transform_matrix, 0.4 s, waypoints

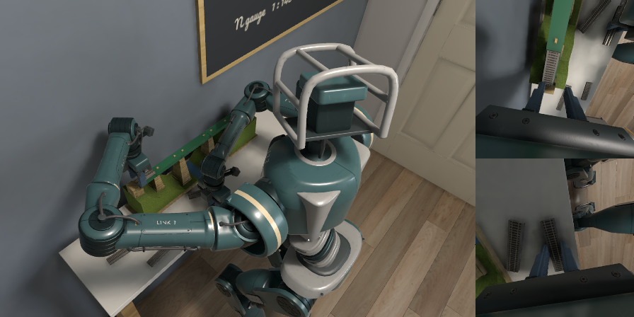R 289 95 15, 0 0 -100, -100 1 0, 23. L 447 265 186, 0 0 -100, -100 2 0, 37. Base. Camera -199 566 1034, 42 -51 -75, -74 -67 3
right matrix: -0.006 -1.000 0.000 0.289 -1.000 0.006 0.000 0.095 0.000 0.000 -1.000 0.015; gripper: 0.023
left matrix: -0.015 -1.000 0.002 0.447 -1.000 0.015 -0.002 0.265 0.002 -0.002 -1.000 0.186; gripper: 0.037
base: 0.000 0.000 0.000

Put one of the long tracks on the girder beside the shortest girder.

right matrix: -0.006 -1.000 0.000 0.290 -1.000 0.006 0.000 0.096 0.001 0.000 -1.000 0.035; gripper: 0.000
left matrix: -0.055 -0.998 0.002 0.404 -0.998 0.055 0.001 0.347 -0.001 -0.002 -1.000 0.163
